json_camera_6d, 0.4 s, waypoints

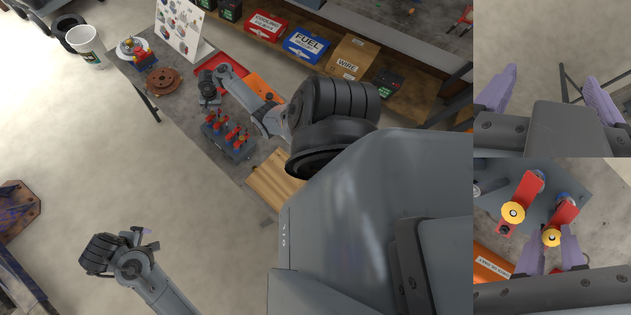R -116 -224 1007, 0 37 93, -100 2 -1, 25. L -301 291 657, 0 38 93, 9 -92 37, 94. Base. Head -85 68. Camera 1020, 0 -38 -93
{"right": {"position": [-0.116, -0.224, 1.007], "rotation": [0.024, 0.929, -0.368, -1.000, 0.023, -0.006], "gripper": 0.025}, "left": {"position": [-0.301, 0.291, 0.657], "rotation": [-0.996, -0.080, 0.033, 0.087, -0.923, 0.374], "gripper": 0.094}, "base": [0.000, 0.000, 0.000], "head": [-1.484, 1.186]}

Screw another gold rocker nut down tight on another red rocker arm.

{"right": {"position": [-0.117, -0.224, 1.006], "rotation": [-0.435, 0.836, -0.335, -0.900, -0.406, 0.158], "gripper": 0.000}, "left": {"position": [-0.301, 0.291, 0.657], "rotation": [-0.996, -0.081, 0.033, 0.087, -0.923, 0.374], "gripper": 0.094}, "base": [0.000, 0.000, 0.000], "head": [-1.483, 1.186]}
